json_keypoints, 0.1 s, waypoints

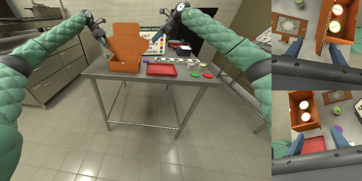R 898 -23 197, 1 68 -73, 100 -1 0, 69. L 915 318 143, 0 -57 -82, -100 1 0, 69. Base. Camera 149 11 346, 77 9 -63, 12 -99 0
{"right": {"points": [897.3, -105.0, 284.3, 853.7, -22.5, 196.6, 942.9, -23.7, 196.5]}, "left": {"points": [915.4, 386.4, 241.6, 870.8, 318.1, 143.1, 959.4, 317.4, 143.3]}, "base": [0.0, 0.0, 0.000]}

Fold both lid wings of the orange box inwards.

{"right": {"points": [911.0, -82.7, 273.0, 867.0, -4.9, 181.3, 956.3, -6.1, 181.0]}, "left": {"points": [915.6, 387.4, 241.3, 871.0, 319.0, 142.8, 959.6, 318.3, 143.0]}, "base": [0.0, -0.1, 0.000]}
